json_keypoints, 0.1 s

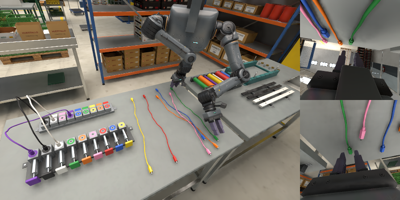R 270 -31 53, -28 -21 -94, 59 -81 0, 28. L 651 259 57, 65 50 -57, -60 80 0, 28. Base. Camera 1216 -49 678, -75 -13 -65, -23 97 7
{"right": {"points": [303.3, -6.2, 165.9, 256.0, -11.3, 53.2, 284.3, -50.4, 53.4]}, "left": {"points": [572.5, 199.6, 125.4, 636.1, 278.4, 56.7, 665.3, 240.0, 56.6]}, "base": [0.0, 0.0, 0.000]}

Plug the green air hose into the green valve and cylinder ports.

{"right": {"points": [304.2, -6.9, 163.8, 256.8, -11.5, 51.1, 285.2, -50.6, 51.1]}, "left": {"points": [573.2, 199.1, 122.2, 636.8, 277.6, 53.1, 666.0, 239.1, 53.1]}, "base": [-0.1, -0.1, 0.000]}
